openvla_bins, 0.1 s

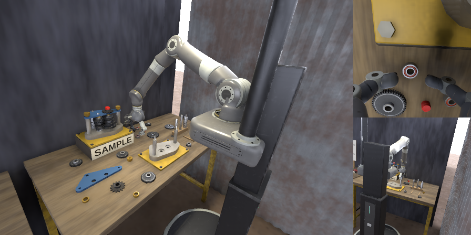R -282 107 1137, -9 92 37, -78 -30 55, 45, tips 0 -36 158, 30 124 157, 0 33 160, -30 124 157. Base. Camera 589, 9 -92 -37

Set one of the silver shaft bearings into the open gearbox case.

128 130 129 128 128 128 76 128 128 128 128 128 128 128 128 128 128 128 128 128 128 128
